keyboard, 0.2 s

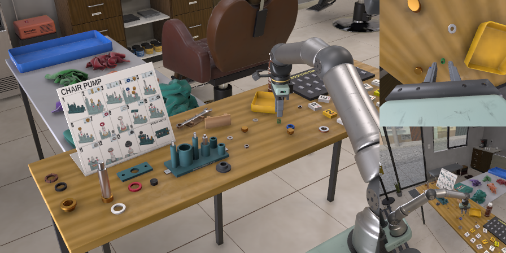R 283 810 1456, 0 100 0, -1 0 100, 28. Base. Camera 861, -3 51 86, 100 6 0

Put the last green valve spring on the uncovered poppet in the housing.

> d1 f5
